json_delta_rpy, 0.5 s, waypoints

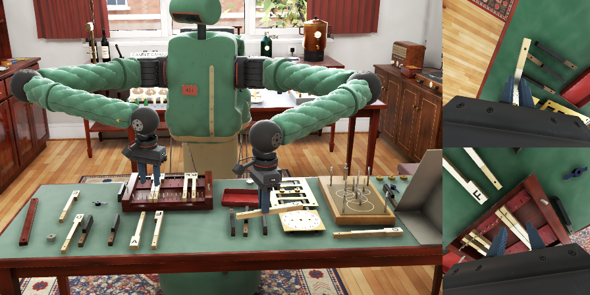R 696 -89 885, -7 -1 -100, -29 -96 3, 40. L 876 281 896, 0 0 -100, -92 -38 0, 11. Base. Camera 2026 288 1490, -93 -10 -34, -10 99 -1

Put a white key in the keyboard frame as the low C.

{"right": {"position": {"x": 63.3, "y": 2.3, "z": 5.5}, "rotation": {"roll": -2.1, "pitch": -3.2, "yaw": -58.8}}, "left": {"position": {"x": -112.6, "y": -100.6, "z": 14.5}, "rotation": {"roll": 0.4, "pitch": 0.1, "yaw": 37.6}, "grip": 0.00}}
